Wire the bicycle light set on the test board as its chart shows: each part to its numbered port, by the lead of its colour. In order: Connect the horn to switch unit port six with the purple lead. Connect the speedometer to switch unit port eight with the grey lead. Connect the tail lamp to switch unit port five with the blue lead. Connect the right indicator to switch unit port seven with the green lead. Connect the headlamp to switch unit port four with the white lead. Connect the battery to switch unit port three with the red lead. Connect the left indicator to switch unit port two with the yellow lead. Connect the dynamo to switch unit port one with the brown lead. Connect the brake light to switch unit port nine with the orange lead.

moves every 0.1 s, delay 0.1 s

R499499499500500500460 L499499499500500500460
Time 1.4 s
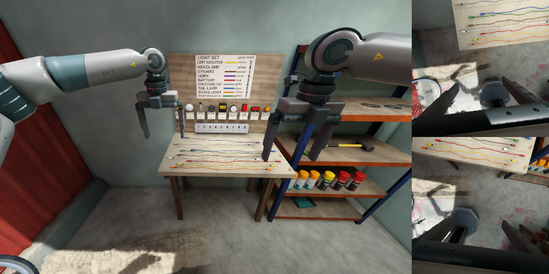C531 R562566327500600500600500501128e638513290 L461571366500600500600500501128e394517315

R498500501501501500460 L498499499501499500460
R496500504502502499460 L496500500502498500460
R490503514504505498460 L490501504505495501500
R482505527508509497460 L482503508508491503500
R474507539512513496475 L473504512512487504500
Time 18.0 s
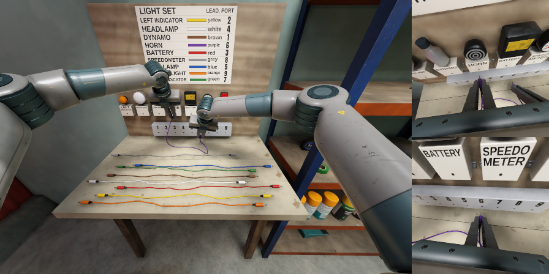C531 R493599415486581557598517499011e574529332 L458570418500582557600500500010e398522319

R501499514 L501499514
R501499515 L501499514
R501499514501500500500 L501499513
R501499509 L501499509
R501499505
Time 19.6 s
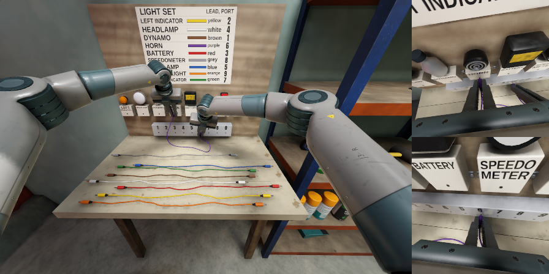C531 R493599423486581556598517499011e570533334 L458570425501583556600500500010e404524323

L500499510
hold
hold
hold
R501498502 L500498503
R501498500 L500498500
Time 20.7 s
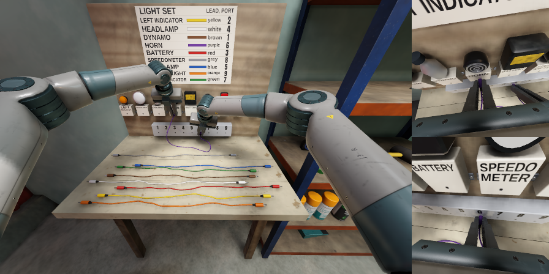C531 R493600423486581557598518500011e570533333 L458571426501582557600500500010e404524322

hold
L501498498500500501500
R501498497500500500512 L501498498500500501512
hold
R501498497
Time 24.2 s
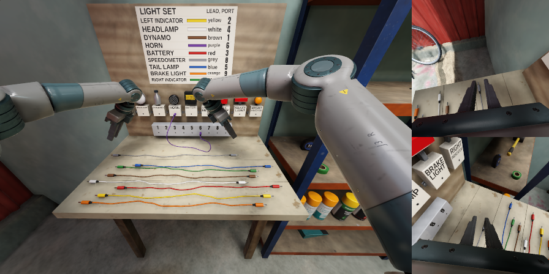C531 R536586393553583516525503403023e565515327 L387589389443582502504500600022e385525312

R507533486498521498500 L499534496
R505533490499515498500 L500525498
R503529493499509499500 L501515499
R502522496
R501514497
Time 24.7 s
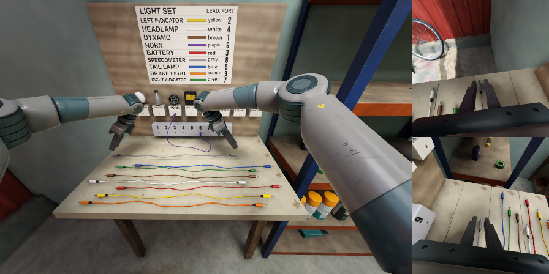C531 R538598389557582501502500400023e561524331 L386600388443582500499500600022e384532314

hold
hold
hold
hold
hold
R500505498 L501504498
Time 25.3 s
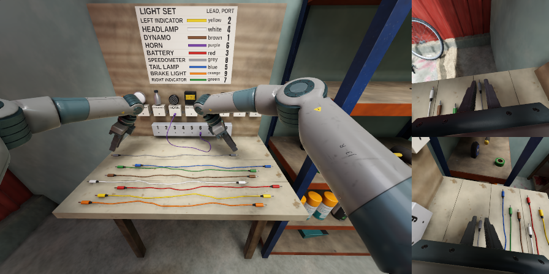C531 R538601388557582501501500400023e561526332 L386601388443582500499500600022e384533314

R498511498 L502510497
R496518497 L502518496500499500500
R495522497 L503523496
R497522498 L502522497e504509505
R499518498e493512503 L502517498e503507504
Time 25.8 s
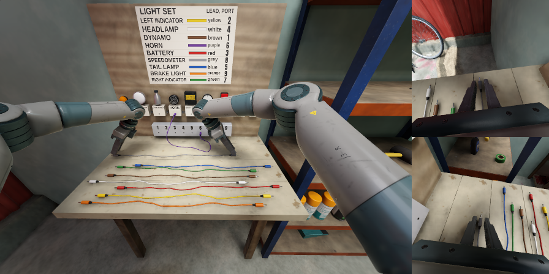C531 R537606388557582501501500400023e560529332 L387607387443582499499500600022e383535314

R500511498 L502510498
R501505498
hold
R501500499500501500477 L501499499500500500478
hold
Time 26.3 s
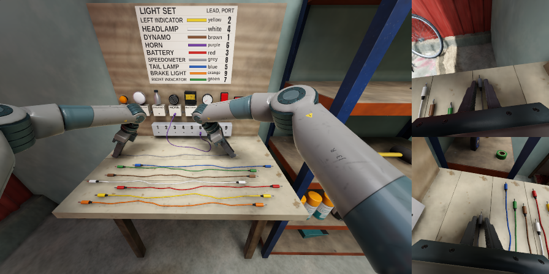C531 R536610388557582501501500400023e559530333 L387610387443582499499500600022e384536315

hold
hold
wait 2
R500493499 L502493499
R498486499 L503485499
R496470500500499500500 L507469500500501500500
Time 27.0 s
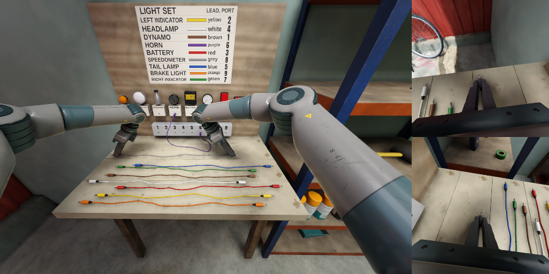C531 R536610388558582500500500400010e559531333 L387610387443582499499500600010e384536315

R495456501500497500500 L512454501500503500500
R496450505500491500500 L520444505500509501500
R499452509500485500500 L527444509500515501500
R502466512500479500500 L532454512500520501500
R505480514500476500500 L534467514500523500500
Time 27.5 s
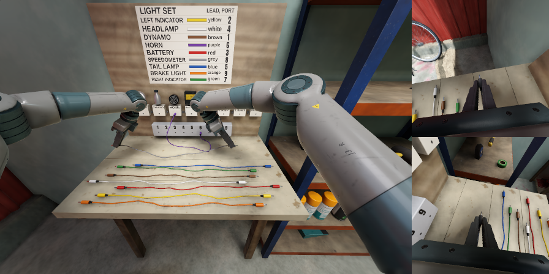C531 R534595389557582504508500400010e559523330 L392594389443582504507500600010e386528314

R505491515500475500500 L536478515500525500500
R503497515500474500500 L538482516500526500500
R501498514501474500500 L540484515500526500500
R499499513501474501500 L542485514500526500500
R497499512500474501500 L544485512501526500500
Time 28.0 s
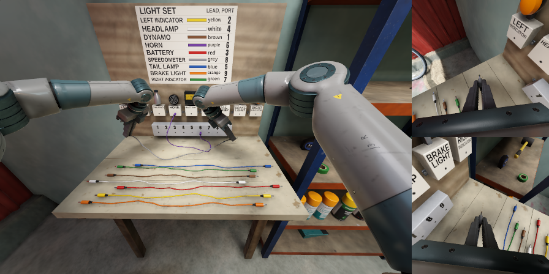C531 R535591395553582523541500409010e566517328 L406584395447582522539501592010e389522313

R495500510500474501500e520495496 L547486511501527499500
R493500509500474500500 L549486510500527500500
R492499507500473500500 L551486508500527500500e510492502
R490499505500474500500 L553485507500526500500e511492503
R488499504500474501500 L554485504500526500500e511492503
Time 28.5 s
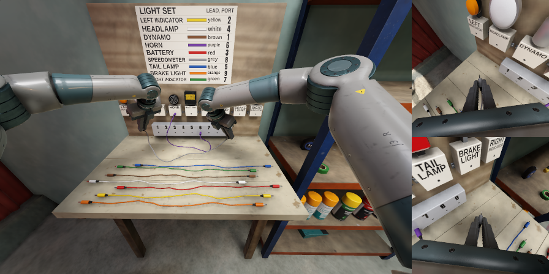C531 R533591400541582540570500429010e574514326 L424579400458582539569500572010e391519314

R486499502500474501500 L555485502500526499500
R485500500500474501500 L557486500500526499500
R484500497500474500500 L558486498500526499500
R482500495500473500500 L560486496500526500500
R481500494500473500500 L560486494500526500500
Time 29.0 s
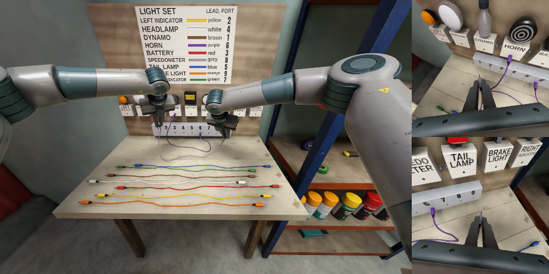C531 R528591401524582552591500458010e583514325 L446574401475582551590500544010e395516315

R481502496500474500500 L561486492500526500500
R482508508500476501500 L559487489500526499500
R483514522500478501500 L555488488500524499500e512497504
R488519536500484501500 L542490490500518499500
R493520542 L528493493501512500500
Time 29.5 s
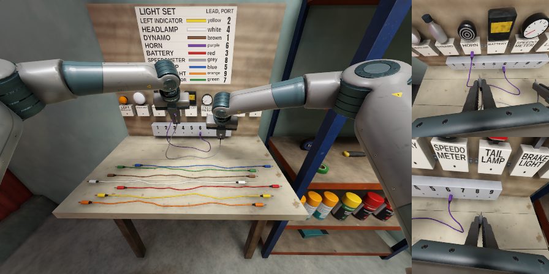C531 R520593403505582557600500491010e589517325 L469569399494582557599500510010e400515317

R497516534501496500500
R499510522
hold
R500500504
R500499501
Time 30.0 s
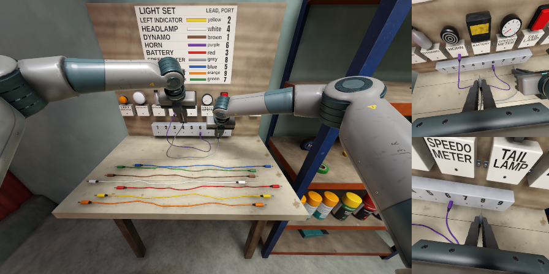C531 R518599414500582557600500499010e586525328 L476568397500582558600500500010e401514316

hold
L500499499
hold
hold
hold
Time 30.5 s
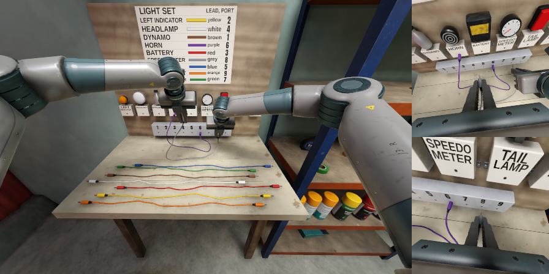C531 R518599415500582557600500499010e586525328 L476567397500582558600500500010e401514316

hold
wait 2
R499499502
R499499506
R499499510
R500499514
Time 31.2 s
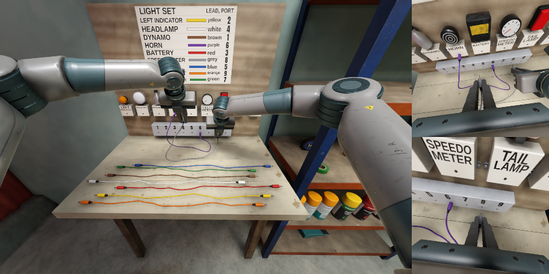C531 R518599416500582557600500499010e585525329 L476567397500582558600500500010e401514317

R501499514
R501499513
R501498509
hold
R500498504
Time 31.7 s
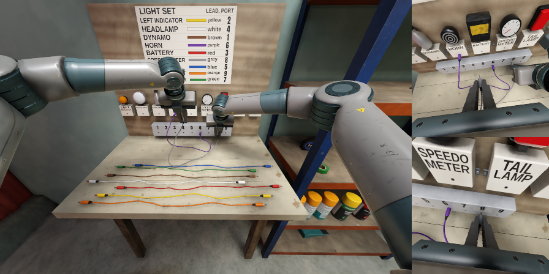C531 R518599421500582557600500499010e583527330 L476567397500582558600500500010e401514317

hold
L500499499
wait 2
R500498504
R500498507
R500498510
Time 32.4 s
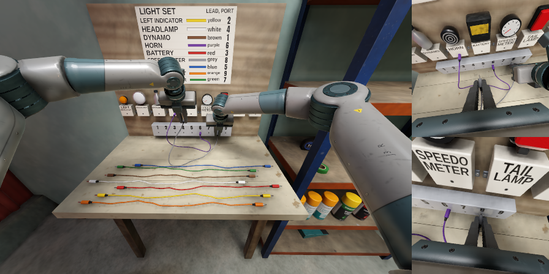C531 R518599422501583556600500499010e582527330 L475567397500582558600500500010e401514317

R500499512
hold
hold
hold
hold
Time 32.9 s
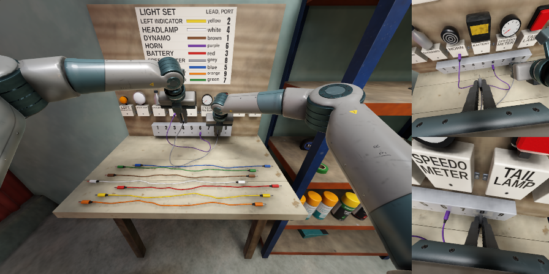C531 R518599424501583555600500499010e581529331 L475567397500582558600500500010e401514317

R500499504
R500499501e500497499
R500499499e501497499
R500499497
hold
R500498497
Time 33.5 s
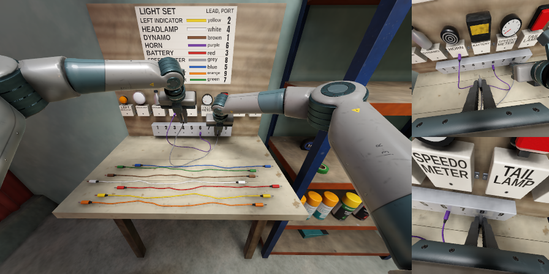C531 R518599423501582557600500499010e581527330 L476568397500582557600500500010e401514317

hold
hold
R500498497500500500512
hold
R500498498
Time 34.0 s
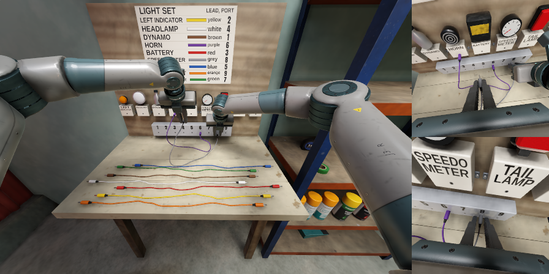C531 R518599422500582557600500499022e582527330 L475567397500582558600500500010e401514316

hold
R500499498
R500496493
R500490485
R500480470
R500471456
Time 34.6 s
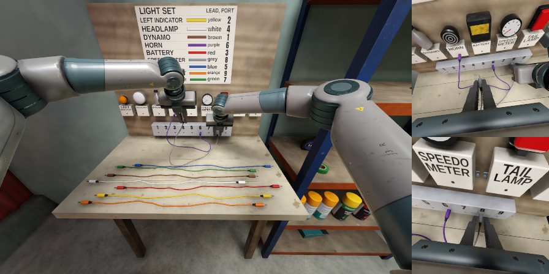C531 R518598421501582557600500499022e583526329 L475568397500582557600500500010e401514316

R500463444
R502460439
R512459438
R524461441e537468470 L504499500
R542467452e548477468 L516498503
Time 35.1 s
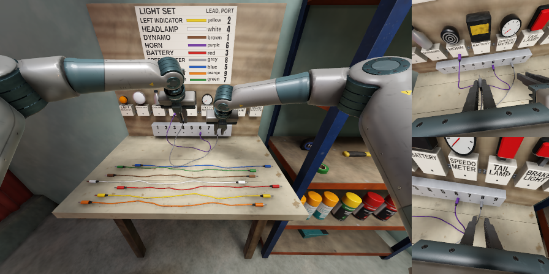C531 R519585401500581558600500499022e592514322 L476567397500582558600500500010e401514317

R558474466e556487466 L532498507
R569483481e560499468 L549498515
R572490491e558507469 L560499523
R563494497e548510474 L561503535
R550496499 L554507544
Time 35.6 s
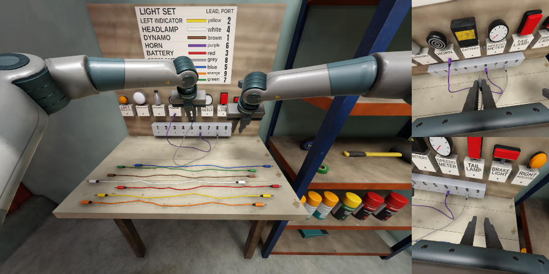C531 R539575389500582558600500499022e613508309 L488567401500582557600500500010e414513321

R532497499 L538508544
L522508537
R506498499 L509505523
hold
hold
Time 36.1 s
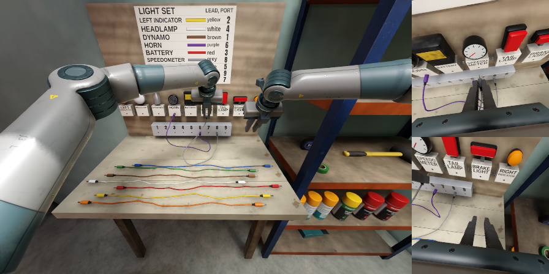C531 R552575389500582557600500499022e623510303 L503570416500582557600500500010e434519327

hold
hold
hold
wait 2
R498499499 L498499499
R497499499
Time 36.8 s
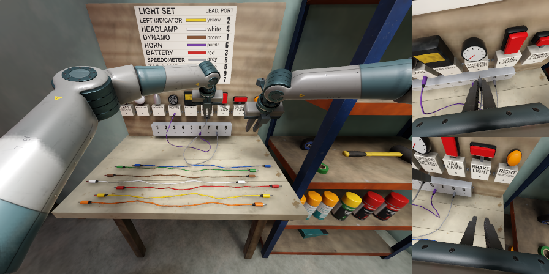C531 R553575389500582557600500499022e623510303 L503570418500582558600500500010e434519328

hold
L498499499
hold
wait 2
L499498502
L499498506
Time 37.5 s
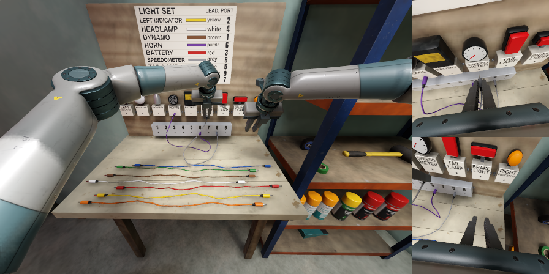C531 R552575389500582557600500499022e623510303 L503571418500582558600500500010e434519328

L499499511
L499499514
L499499514
L499499513
L499498509
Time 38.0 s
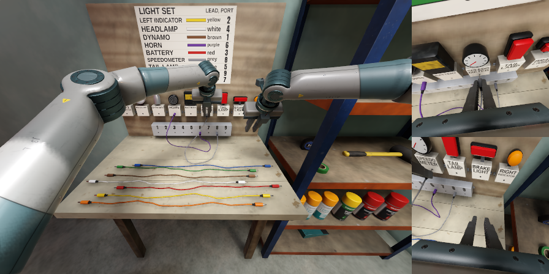C531 R552575389500582557600500499022e623510303 L503571422500582557600500500010e437521328

L498498506
hold
hold
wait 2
L498498504
L498498507
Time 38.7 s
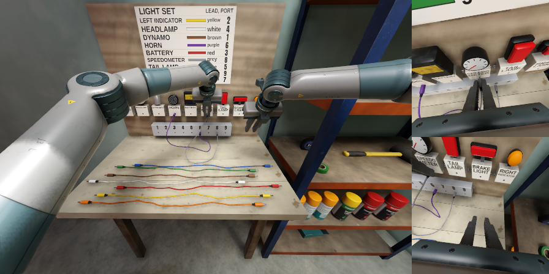C531 R552575389500582557600500499022e622510304 L503571424500582557600500499010e439522329

L498498510
L498498512
hold
hold
hold
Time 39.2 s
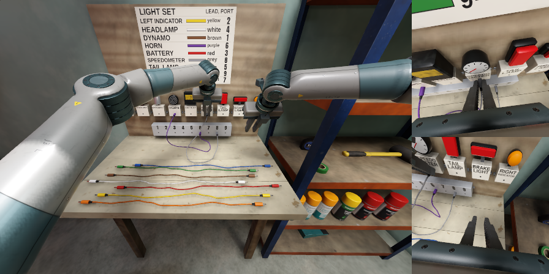C531 R552575389500582557600500499022e622510304 L503571426500583556600500500010e442523330

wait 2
L498498504
L498498501
L498498499
L498498497
hold
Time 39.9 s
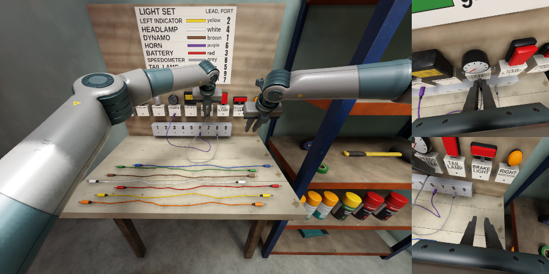C531 R552575389500582557600500499022e622510304 L503571426500583556600500500010e441523330

hold
hold
hold
L498498498500500500512
hold
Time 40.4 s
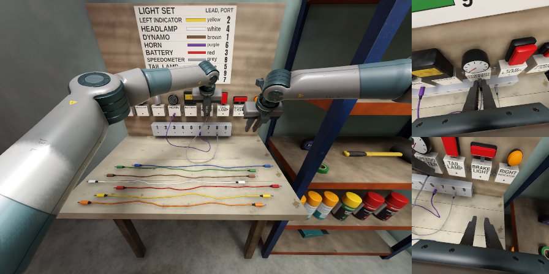C531 R552575389500582557600500499022e623510303 L503571425500582557600500500010e440522329

hold
hold
R501500500500501500500 L500497495
R503501501500503500500 L500494490
R507502501500508500500 L496486478500499500500
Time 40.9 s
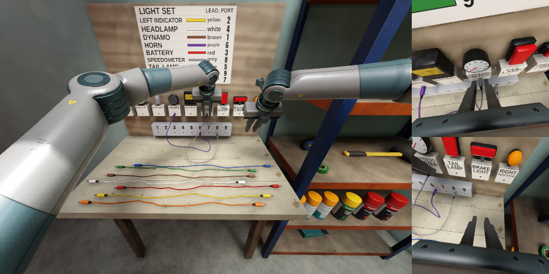C531 R553575389501582557600500499022e623510303 L503570425500582557600500499022e440522329

R512503502500515500500 L490476462500496500500
R517505502500520500500 L478473453500491500500
R520506502500524500500 L464476453500485500500
R521508500500525500500 L452486462499480500500
R521508498500526499500e482495510 L444496473499476500500
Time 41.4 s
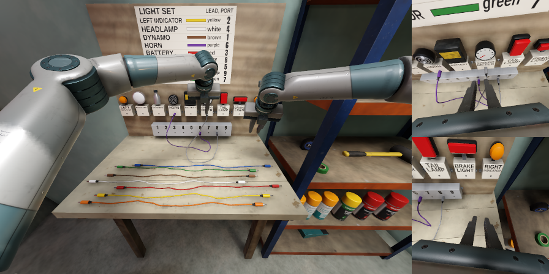C531 R559577390513582555597501476022e620510305 L496562411494581558600500510022e430514325

R520508496501526499500 L441504482499474500500
R519507494501526499500 L440507485499473500500
R518507491500527499500 L441508484500473500500e482496494
R517508489500527500500 L442508482500473500500
R515508486500526500500 L444508480500473500500
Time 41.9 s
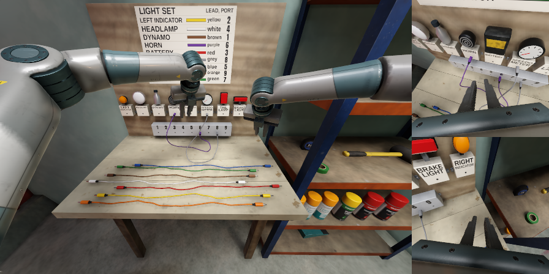C531 R567580389532582547583500444022e614508308 L474564404475582552590500543022e420510321

R514508485500526500500 L445508479499473500500
R512508483500526499500 L447508477499474500500
R511508481500526499500 L449508475499474500500
R508508480500526499500 L451508473500474501500
R506508478500526500500e482501511 L453508471500473501500
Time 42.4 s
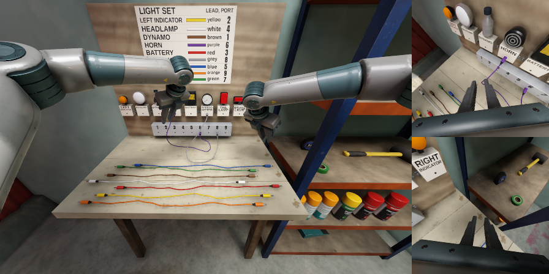C531 R572584383547582533558500418022e609508312 L453567395459582540569500572022e412509318

R504509477500526500500 L455509470500473501500
R502511476500526500500 L457509468500474500500e487494492
R500516476500527500500 L459511467500474500500e489492491
R497522475500527500500 L461516466499474500500e488495492
R495527475500525500500 L464525465499473500500
